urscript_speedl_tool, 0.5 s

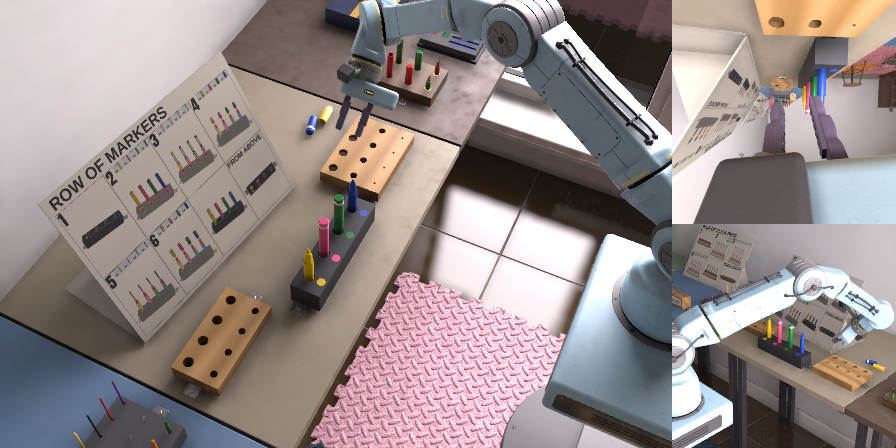R 19 1077 1070, -34 68 -65, 94 18 -30, 26. Base. Camera 1207, 0 79 61, 100 0 0

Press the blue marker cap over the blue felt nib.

speedl(in_tool([0.136, -0.107, -0.012, -0.20, 1.25, -0.15]), a=5)
rq_move(165)
set_base([0.000, 0.000, 0.000])
